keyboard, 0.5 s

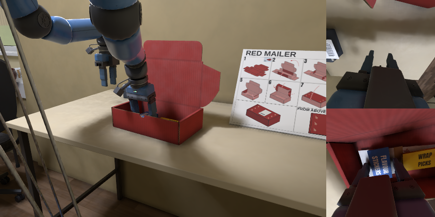R -69 289 829, 12 98 17, 83 0 -56, 70. L -233 200 1001, 0 100 0, -56 0 -83, 40. Base. Camera 325, 0 30 95, 100 0 0

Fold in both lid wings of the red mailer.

R> d6 r56 s4 q2 l1 x3 L> d35 r34 s8
